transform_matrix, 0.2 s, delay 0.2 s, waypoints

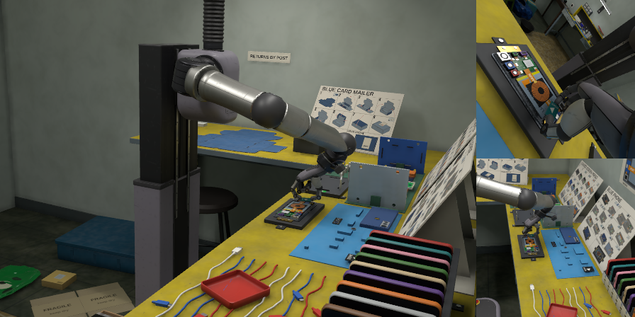R 392 -30 31, 1 -2 -100, -98 -20 0, 15, tips 14 20 91, 15 58 92, 6 38 54, -9 35 48. Base. Camera 831 -1435 515, -42 88 -24, 90 44 4
matrix: 0.200 -0.980 0.007 0.392 -0.980 -0.200 -0.020 -0.030 0.021 -0.002 -1.000 0.031; gripper: 0.015; thumb: 0.014 0.020 0.091; index: 0.015 0.058 0.092; middle: 0.006 0.038 0.054; ring: -0.009 0.035 0.048
base: 0.000 0.000 0.000

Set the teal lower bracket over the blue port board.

matrix: 0.010 -1.000 0.000 0.382 -1.000 -0.010 0.003 -0.015 -0.003 0.000 -1.000 0.027; gripper: 0.000; thumb: 0.014 0.023 0.089; index: 0.015 0.052 0.090; ring: -0.009 0.035 0.049
